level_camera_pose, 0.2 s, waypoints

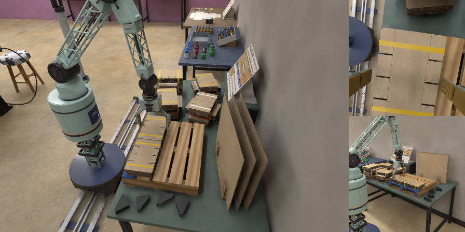R -158 921 1032, 0 100 0, 98 0 -17, 172. Base. Camera 1055, -2 63 78, 100 3 0
R460730508500600500598500483172 B500500500

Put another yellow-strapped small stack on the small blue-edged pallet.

R460723516500600501598500481172 B500501500
